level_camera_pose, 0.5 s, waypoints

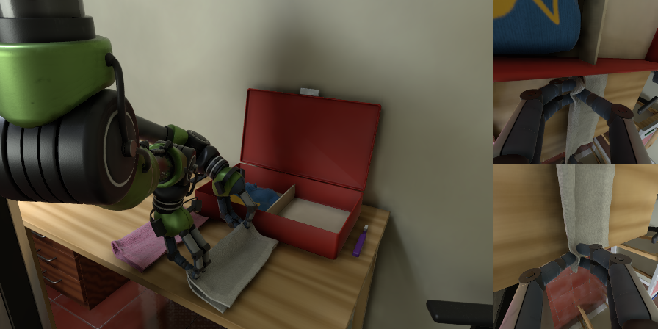R -99 481 578, 40 88 -24, 77 -47 -44, 0, tips 0 -8 142, 12 9 145, -12 9 145. L 2 480 753, 36 91 -21, 78 -42 -46, 0, tips 0 9 142, 12 -8 144, -12 -7 144. Base. Camera 527, 1 39 92, 100 -2 0
R475620395540588476577453456000t500500500i500500500m500500500 L501620438536591479578458454000t500500500i500500500m500500500 B500500500

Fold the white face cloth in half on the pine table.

R469625398542587475575451456000t500517491i500485493m500484493 L495625442539590478577455455000t500483491i500513494m500512494
